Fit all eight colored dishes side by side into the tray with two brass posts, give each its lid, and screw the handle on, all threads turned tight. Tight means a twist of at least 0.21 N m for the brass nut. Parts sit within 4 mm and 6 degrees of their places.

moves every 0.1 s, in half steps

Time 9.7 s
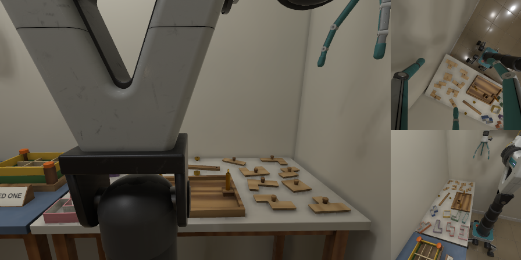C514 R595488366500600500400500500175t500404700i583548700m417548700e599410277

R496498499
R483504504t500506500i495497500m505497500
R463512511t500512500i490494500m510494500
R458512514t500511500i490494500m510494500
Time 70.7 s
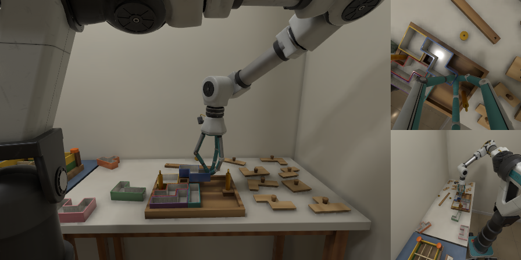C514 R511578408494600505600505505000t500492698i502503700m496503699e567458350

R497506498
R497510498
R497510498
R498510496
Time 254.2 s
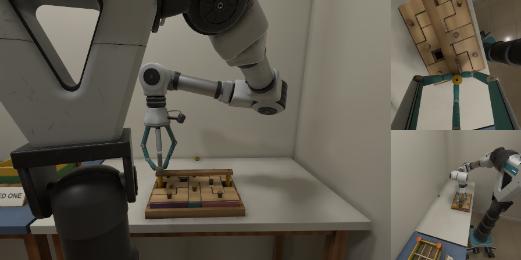C514 R468569398500600501430500429026t500484699i519510700m484511700e555511402

R498498495500402500500t500498500i502500500m500502500
R498498495500400500500t500497500i503501500m498502499
R497498494500406500500i501501500
R497498494500434500500
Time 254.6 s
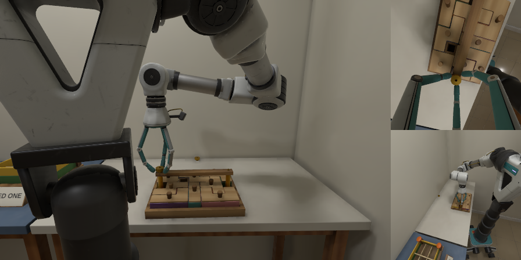C514 R468569398500600500482500402031t500481699i522511700m482513699e555508404

Rt500498500i499500499m499499500
Rt500497500m499499500
Rt500498501i499501500
Rm499499500
Rt500501500i498500500m501498500
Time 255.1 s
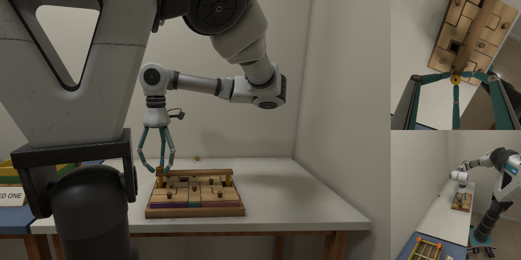C514 R468569397500600500490500400032t500478700i520511700m481511699e555507405

R498498499500504500500t500505500i495498500m503497501
R499498497500506500500t500505500i495497500
R499498497500506500500t500505500i496497500m504498500
R499498497501504498500t500500499i495497500m501500500
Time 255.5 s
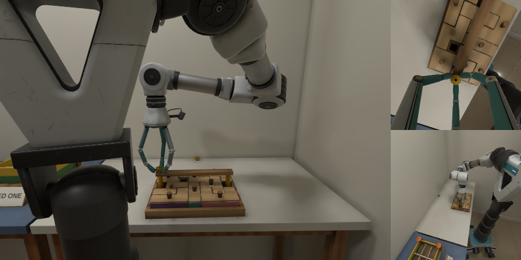C514 R468569397499600500487500401024t500482700i516509700m483510700e556507405

R499498497501504498500t500507498i492496497m509495497
Rt500518494i479488491m523486491
R499498497502504501500t500523492i474485488m529483487
R499498497500506500500t500521492i474485488
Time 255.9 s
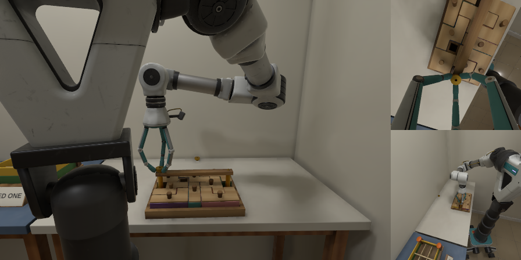C514 R468569398500600501485501401021t500484699i514509699m485508700e555507405

R499496497500520500500
R499496497500536500500t500521492i472483487m529484487
R500498496500542500500t500524491i468482484m532482484e508498493
R500498496500540500500t500527489i464481481m534479482
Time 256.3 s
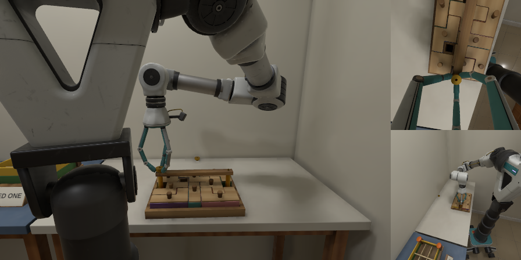C514 R468569398500600501468501405020t500484699i516507699m487510699e555508404

R500496496500536500500t500529488i461481480m534477481
R501496494500534500500i459482480m533476482
R501496494500528500500i459484480m531476482
R501496494500520500500
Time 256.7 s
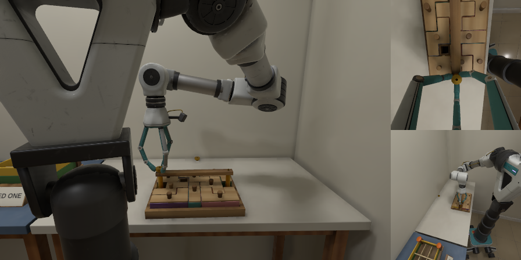C514 R468569398499600501448500414020t500485698i517506699m488510699e555509404

R501496494500514500500t500528489i458485480m531475483
R501496494500514500500
R501496494500512500500i458486480
R497498496500514500500i459487480m533473481
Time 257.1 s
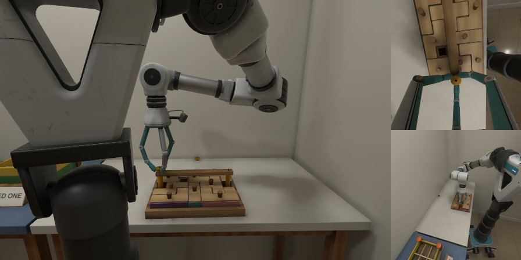C514 R468569397499600501442500419019t500485698i515505699m486511700e556509403

R497498498500520500500t500520493i468494487m525477487
R497498498500528500500t500519494i470496489m523478488
R497496498500534500500t500522492i466494486m527475485
R497498498500534500500t500525490i462493483m530472482
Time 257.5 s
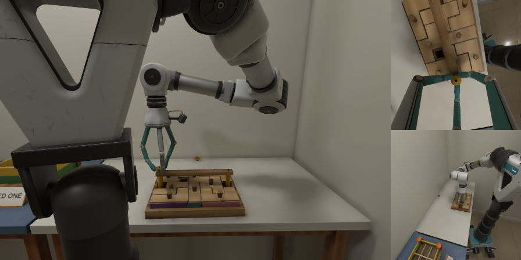C514 R468569397499600500429500430019t500485698i515504699m487512700e556510402

R495498497500536500500t500527489i458492481m533468480
R495496497501534498500i457494481m531467480
R495496497501524498500i457496481m529465480
Ri457498481m529464480
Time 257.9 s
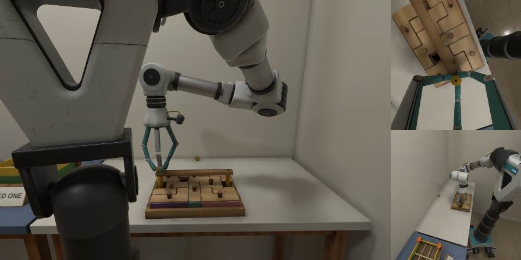C514 R468569397500600501418500443019t500486698i515502698m488513699e555512402

Rm528463480
Rt501526490i456499481m528462480
hold
R497498498500500500500t501526489i456501481m528461479
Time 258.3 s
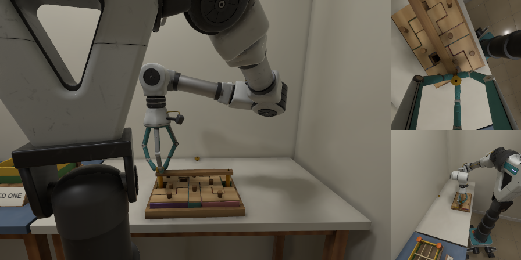C514 R468569397500600501417500444019t500485698i514502698m487513699e555512402

hold
Rt501526490i456502481m527460479
hold
Rt501522492i463494484m527467483
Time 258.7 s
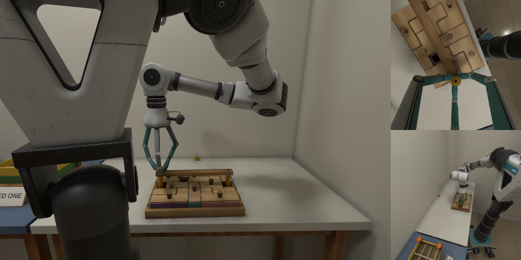C514 R469569397500600500418500443020t500486698i512507698m481506700e555512402

R496496500500496500500t500509497i485497495m514489495
R495496502502488501500t500499500i502497500m504504500
R495496502502462501500t500499500i502498500m503504500
R496496500502434501500t500499500i502499500m502504500
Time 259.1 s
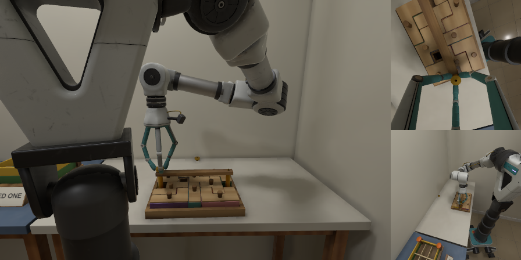C514 R468569397499600501426500432024t500482698i516506699m483510700e555512402

R496498500501410498500t500499500m499503500
R496498500501402498500t500499499i502500499m498503499
R494498499501400498500t500499499i501500499
R497496498500402500500m499501500
